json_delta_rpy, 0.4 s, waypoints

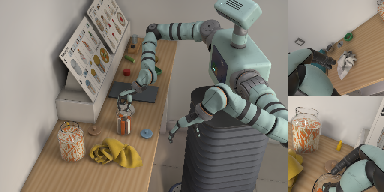R 501 -81 156, 21 47 -86, 93 -37 2, 10, tips 12 24 105, 12 55 106, 6 36 62. L 355 434 433, 0 0 -100, -100 0 0, 81, tips 13 10 103, 18 -89 104, 3 -90 105. Base. Camera 695 1378 1383, -16 -77 -61, -98 19 2

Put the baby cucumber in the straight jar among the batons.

{"right": {"position": {"x": -0.8, "y": -2.0, "z": 12.9}, "rotation": {"roll": 0.0, "pitch": 0.2, "yaw": 0.1}, "grip": 0.10, "thumb": {"thumb_x": 0.0, "thumb_y": 1.0, "thumb_z": -1.0}, "index": {"index_x": -0.1, "index_y": -0.4, "index_z": 0.0}, "middle": {"middle_x": 0.0, "middle_y": 0.1, "middle_z": 0.6}}, "left": {"position": {"x": 0.3, "y": 0.3, "z": 0.1}}}
